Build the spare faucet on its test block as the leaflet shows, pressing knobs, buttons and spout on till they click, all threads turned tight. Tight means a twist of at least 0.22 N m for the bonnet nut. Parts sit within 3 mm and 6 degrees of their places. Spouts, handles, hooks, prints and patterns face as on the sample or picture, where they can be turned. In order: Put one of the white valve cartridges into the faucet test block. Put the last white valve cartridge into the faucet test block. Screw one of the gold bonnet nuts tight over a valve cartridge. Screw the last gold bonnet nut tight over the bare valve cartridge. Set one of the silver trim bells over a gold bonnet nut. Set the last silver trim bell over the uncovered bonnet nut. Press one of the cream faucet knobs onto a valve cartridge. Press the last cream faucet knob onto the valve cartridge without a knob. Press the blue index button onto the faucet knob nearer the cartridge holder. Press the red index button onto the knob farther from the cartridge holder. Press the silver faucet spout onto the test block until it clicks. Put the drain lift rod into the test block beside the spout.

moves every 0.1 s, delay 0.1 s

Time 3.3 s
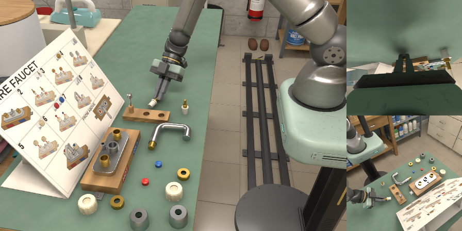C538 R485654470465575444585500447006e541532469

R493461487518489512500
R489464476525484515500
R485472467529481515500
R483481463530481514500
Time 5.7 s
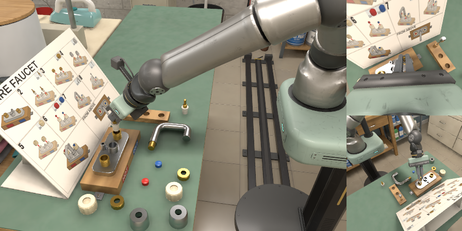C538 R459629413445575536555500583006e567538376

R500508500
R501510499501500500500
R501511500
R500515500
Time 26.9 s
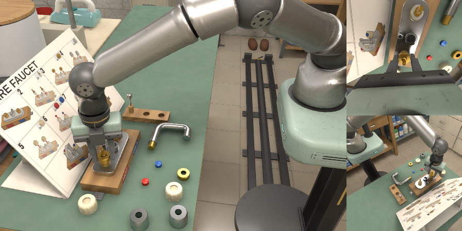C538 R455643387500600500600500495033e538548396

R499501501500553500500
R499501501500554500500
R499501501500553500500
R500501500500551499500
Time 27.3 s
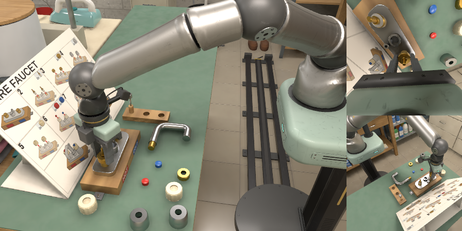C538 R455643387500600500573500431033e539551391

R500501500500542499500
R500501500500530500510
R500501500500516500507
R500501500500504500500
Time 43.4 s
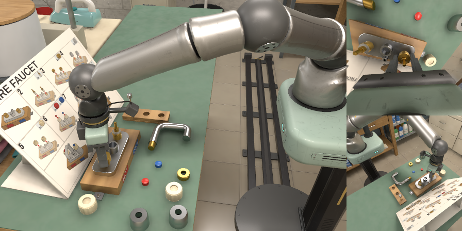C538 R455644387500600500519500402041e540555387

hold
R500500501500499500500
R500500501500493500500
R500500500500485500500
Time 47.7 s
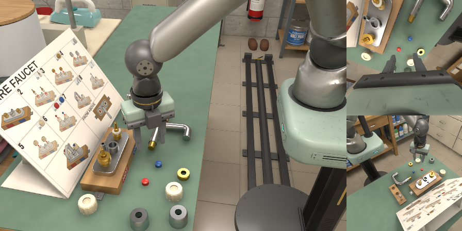C538 R487630387500600500587500548047e561521401

R532505500500448499500
R531508500500448499500
R525518500500449500500e501496508
R517528500500449500500
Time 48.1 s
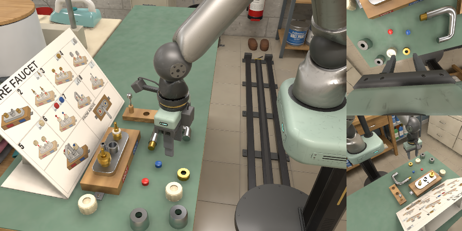C538 R503633386500600500517500599047e566514409

R508534500501451500500
R502534500500456500500
R501528500500466500500
R500520500500478500500
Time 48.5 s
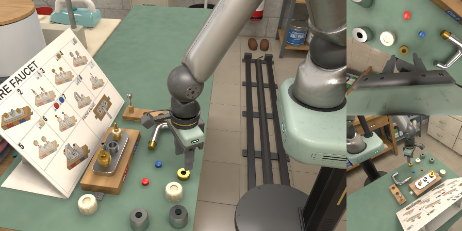C538 R506648386500600500450500586047e557519410

R500510500500489500500
hold
R500500500
hold
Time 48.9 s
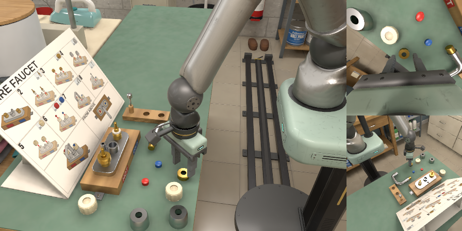C538 R506652386500600500437500578047e555521410

R500501500
R500508500
R500515500
R500516500
R500512500
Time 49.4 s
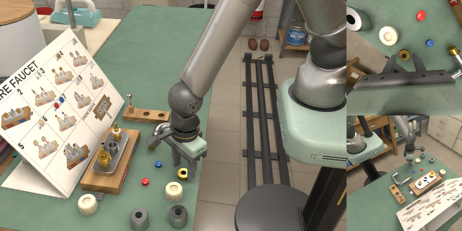C538 R506656386500600500437500578047e553523409

R500507500
R500502500500500500460
R500500500500500500460
R500500500500500500460
hold
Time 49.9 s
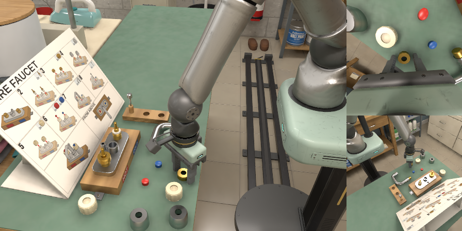C538 R506658386500600500437500578047e552525408

hold
R500500500500500500462
R500499500500499500500
R499492500500494500500
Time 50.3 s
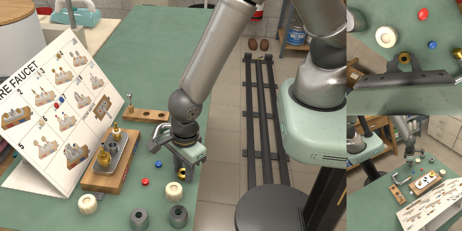C538 R506658386500600500437500578032e552524408

R498483500500487500500
R494473503500475500500
R487467508500463500500
R480468512500455499500
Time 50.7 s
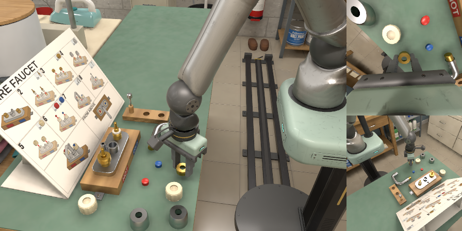C538 R504649387499600500418500557032e554519416

R475473514500452499500
R472479515500451500500
R471482516500450500500e490503523
R470487516500450500500e487506521
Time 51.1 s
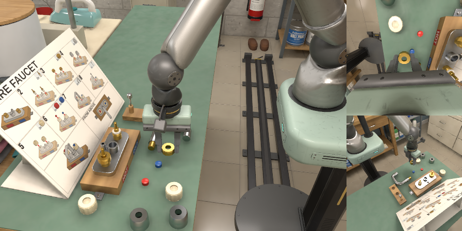C538 R495639392500600500400500496032e551518426

R470489516499450500500
R469490517499450500500
R469490518500450500500
R468491518500450501500
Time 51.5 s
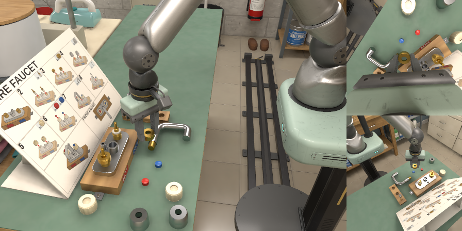C538 R480633401501600500438500422032e543524439

R467491518500451501500
R466493519500454500500
R467496518500458500500
R476503513500469500500
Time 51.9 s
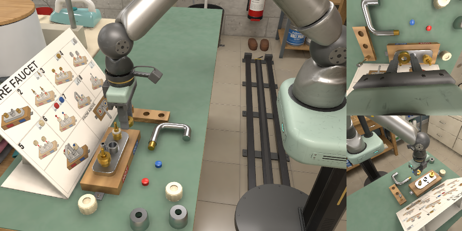C538 R465630410501600500504500400032e535532448

R486507507500480500500
R494505503500490500500
R499502501
hold
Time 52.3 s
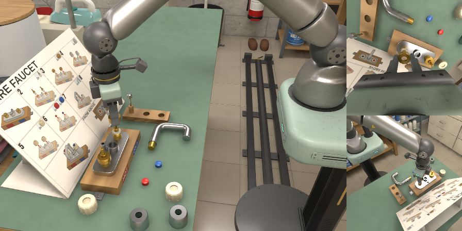C538 R460631413501600500530500405032e533536450

hold
R500506500
R500513500
R499519500
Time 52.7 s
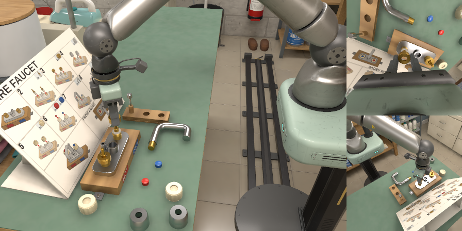C538 R460633413501600500530500405032e532537450

R500520500
R501516500
R500510500
R500507500
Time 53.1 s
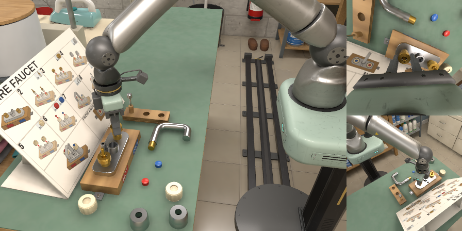C538 R460641413501600500530500405032e530540450

R500506500
R500504500
hold
hold
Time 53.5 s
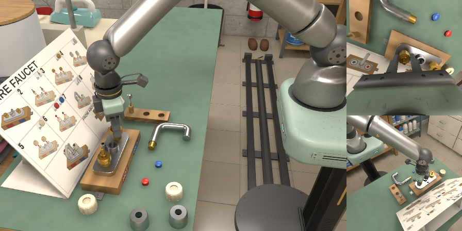C538 R459642413501600500530500405032e529540450

R500502500500511501500
R500501500500524501500
R500501500500538500500
R500501500500549500500
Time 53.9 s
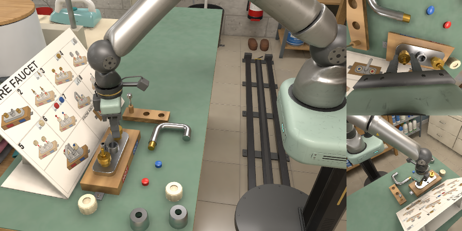C538 R459642413500600500497500400032e530539447

R500501500500553500500e504494480
R500501500500553500500
R500501500500554500500
R500501500500554500500
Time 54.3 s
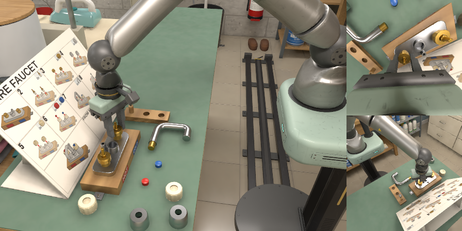C538 R459642413500600500425500433032e532536440

R500501500500553500500
R500501500500553500500
R500501500500554500500
R500501500500554500500
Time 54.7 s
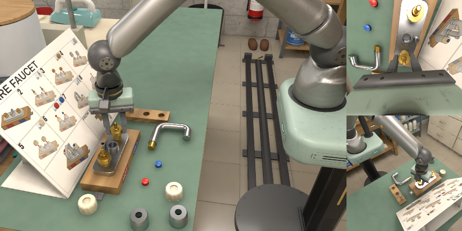C538 R460642413500600500400500508032e533535433

R500501500500553500500
R499501500500553500500
R499501500500553500500
R499501500500554500500
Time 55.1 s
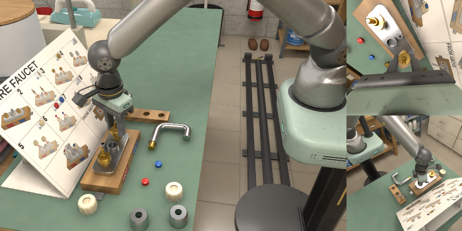C538 R460642413500600500437500578032e535535426

R499501500500554500500
R499501500500553500500e503503480
R499501500500553500500
R499501500500553500500
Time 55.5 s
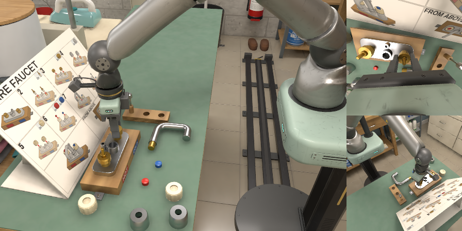C538 R460642413500600500513500599032e536536417

R499501500500554500500
R499501500500554500500
R499501501500553500500
R499501501500553500500
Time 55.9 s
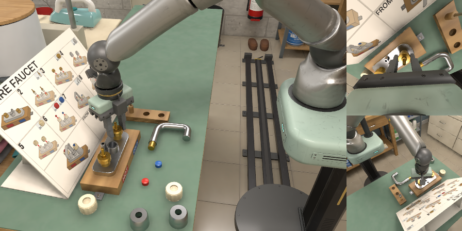C538 R460643412500600500581500558032e537538411

R499501501500553500500
R499501501501553500500
R499501501501553500500e503510481
R500501501500554500500
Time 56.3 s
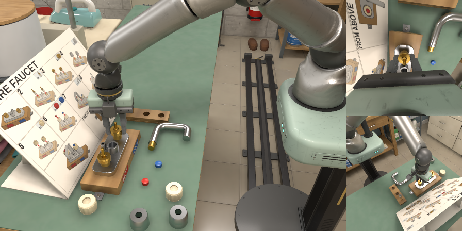C538 R460643412500600500598500481032e538541404

R500501501500554500500
R500501501501553500500
R500501501501553500500
R500501501500552500500
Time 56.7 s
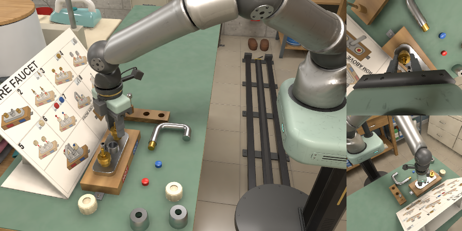C538 R459643412500600500554500416032e540545397

R500501501500542500500
R500501500500530500510
R500501500500516500508
hold
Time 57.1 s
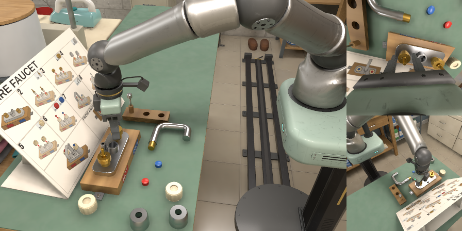C538 R459643413500600499510500401042e540547394

R500500500500501500500
R500500500500498500500
R500500500500488500500e500500500
R500500500500476500500
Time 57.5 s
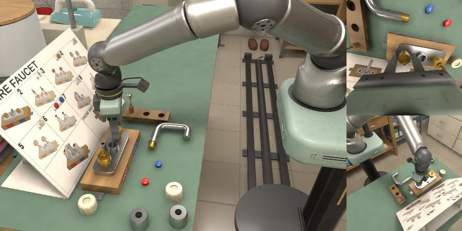C538 R460643413500600500512500401040e540547394

R500500500501462500500
R500500500500451500500
R500500500500446500500
R500500500500445500500
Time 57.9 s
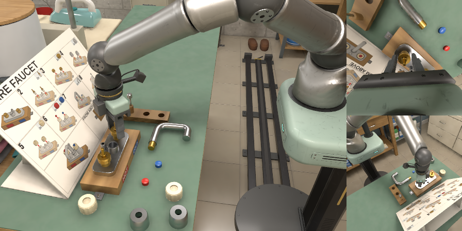C538 R459643413500600500575500434040e539543399

R500500500500445500500
R500500500500445500500
R500500500500445500500e497494514
R500500500500445499500
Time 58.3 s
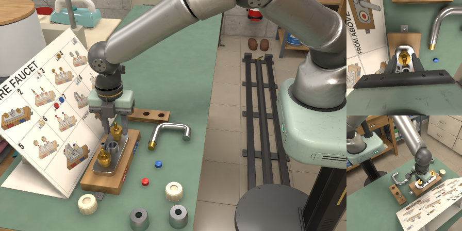C538 R460643413500600500599500512040e538540406

R500500500500445500500
R500499501500445500500
R500499500500445500500
R499500500500445500500
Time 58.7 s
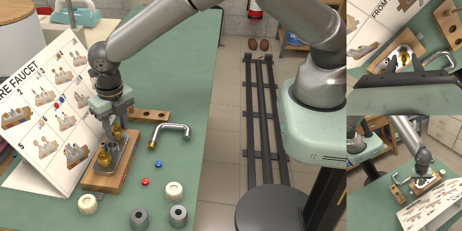C538 R459643413500600500557500582040e537537414

R500500500500446500500
R501500500500446500500
R500500500500445499500
R500500500500445500500e496499514
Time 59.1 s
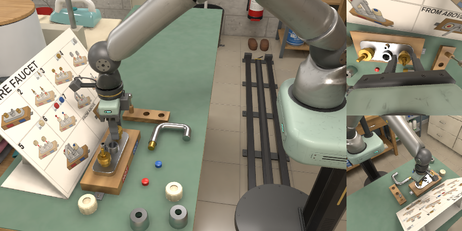C538 R459643413500600500478500597040e535536422

R500501500500446500500
R500500500500445500500
R499500500500445500500
R500500500500445500500
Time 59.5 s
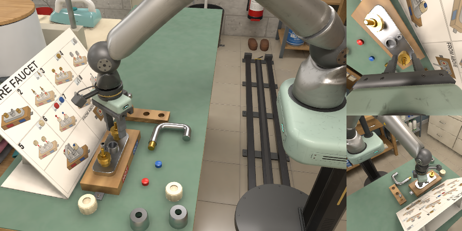C538 R459643413500600500413500549040e534535428

R500500500500445500500
R500500500500446500500
R500500500500446500500
R501500500500445500500
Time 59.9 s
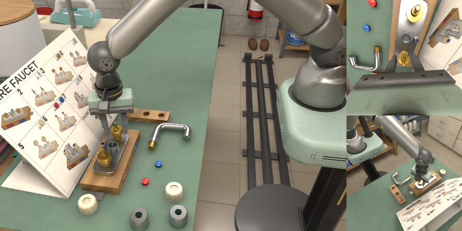C538 R459643412500600500405500468040e532536436

R500500501500445500500
R500500500500445500500e496504514
R500500500500445500500
R500500500500447500500
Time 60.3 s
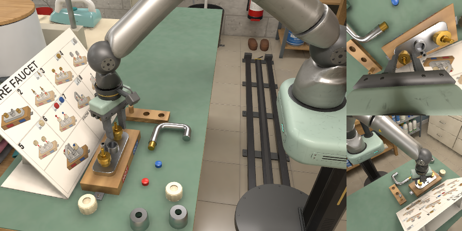C538 R459643413500600500461500408040e531538443

R500501500500457500500
R500501500500470500500
R500500500500484500500
hold
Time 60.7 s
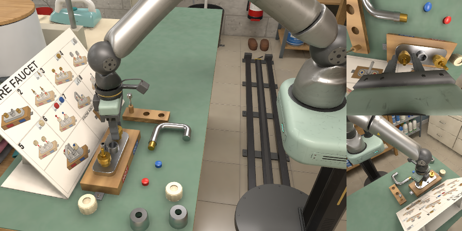C538 R459643413500600500508500400040e530539448

hold
R500500500500500500460
hold
hold
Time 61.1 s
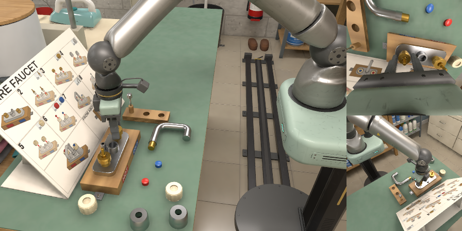C538 R459643413500600500509500400032e530539448

hold
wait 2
R500500500500512500500
R500500500500525500500
R500500500500539500500
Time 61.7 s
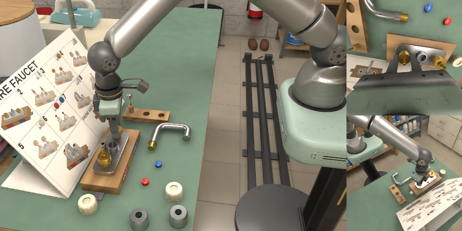C538 R459643413500600500496500400032e530539446

R500500500500549500500
R500500500500554500500
R500500500500555500500
R500500500500555500500
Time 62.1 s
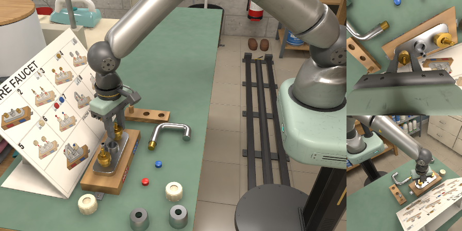C538 R459643413500600500430500429032e531537439

R500500500500555500500
R500500500500555500500e505496480
R500500500500555500500
R500500500500555500500
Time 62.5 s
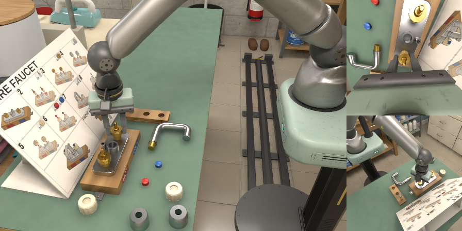C538 R460643413500600500400500505032e533535431

R499500500500555500500
R499500500500555500500
R499500500500555501500
R499500500500555500500
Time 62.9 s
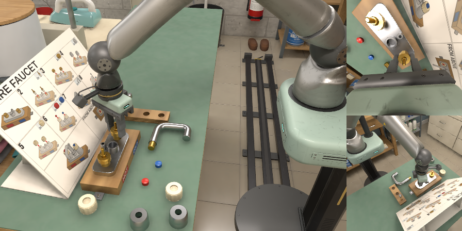C538 R460643413500600500437500578032e535535424

R499500500500554500500
R499500500501554500500
R499500500501555500500
R499500500500555500500
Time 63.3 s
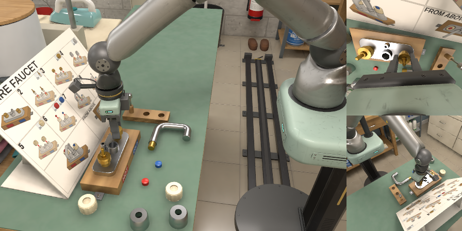C538 R460643413500600500515500599032e536536417

R499500501501555500500e504506480
R499500501501555500500
R499500501501555500500
R499500501501555500500
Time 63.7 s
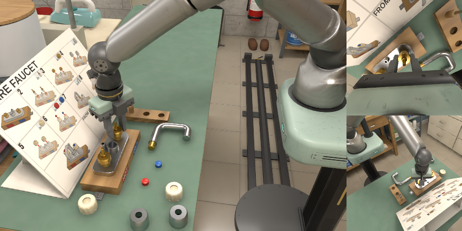C538 R460643412500600500577500563032e537538411

R499500501501555500500
R499500501501555500500
R500500501500554500500
R500500501500554500500e502511482
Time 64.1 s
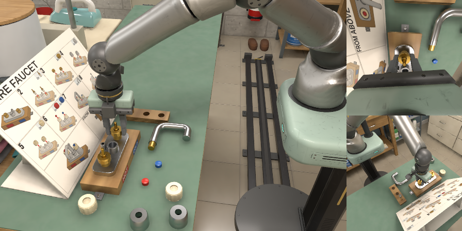C538 R460643412500600500597500474032e539542402

R500500501500555499500
R500500501500555499500
R500500501500553499500
R500500501500544499500
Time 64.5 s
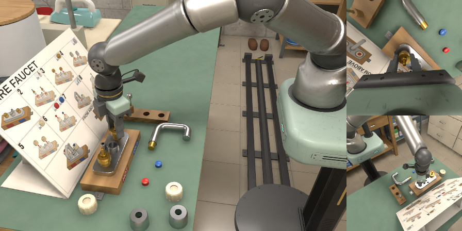C538 R459643412500600500546500411032e540546395

R500500501500531500510
R500500500500516500508
R501500500500503499500
R500500500500489499500
